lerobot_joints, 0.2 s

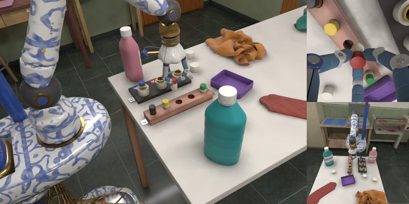R joints 5 20 0 109 0 51 -33, 481 -36 119, 0 0 -100, 88 47 0, 19, tips 0 -17 145, 15 8 146, -16 9 146. Torso joints 589. Base. Camera 120 -693 669, 29 70 -65, 88 -46 -11
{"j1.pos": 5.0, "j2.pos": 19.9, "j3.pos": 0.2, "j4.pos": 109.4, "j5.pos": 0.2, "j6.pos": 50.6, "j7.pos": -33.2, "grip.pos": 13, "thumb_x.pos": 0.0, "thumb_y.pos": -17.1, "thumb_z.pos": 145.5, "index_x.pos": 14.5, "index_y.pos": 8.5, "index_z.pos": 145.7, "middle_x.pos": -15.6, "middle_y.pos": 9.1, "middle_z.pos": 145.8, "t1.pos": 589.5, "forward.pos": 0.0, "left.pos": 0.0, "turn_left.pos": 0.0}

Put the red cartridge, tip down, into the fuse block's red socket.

{"j1.pos": -0.6, "j2.pos": 19.2, "j3.pos": 1.8, "j4.pos": 108.7, "j5.pos": -0.4, "j6.pos": 52.0, "j7.pos": -25.7, "grip.pos": 3, "thumb_x.pos": 0.0, "thumb_y.pos": -8.9, "thumb_z.pos": 141.6, "index_x.pos": 3.2, "index_y.pos": 2.0, "index_z.pos": 139.6, "middle_x.pos": -4.1, "middle_y.pos": 2.6, "middle_z.pos": 139.8, "t1.pos": 589.4, "forward.pos": 0.0, "left.pos": 0.0, "turn_left.pos": 0.0}
